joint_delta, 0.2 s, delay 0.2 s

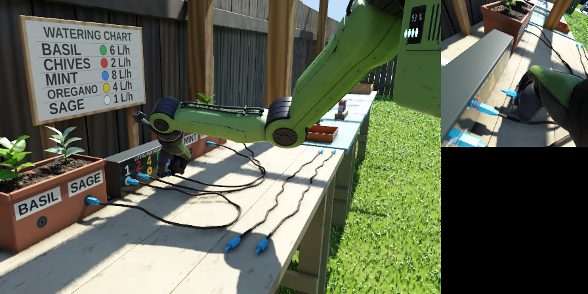R joints 23 33 70 -91 110, 510 -519 26, 30 2 -95, -44 -88 -16, 0, tips 18 38 104, 18 58 107, 6 45 63, -10 43 56. Torso joints 778. Base. Camera 344 396 370, 1 -96 -26, -100 -1 0

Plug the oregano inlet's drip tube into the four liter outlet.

R520498471513500500t503520488i505478482m500500501r500500500 B500500500
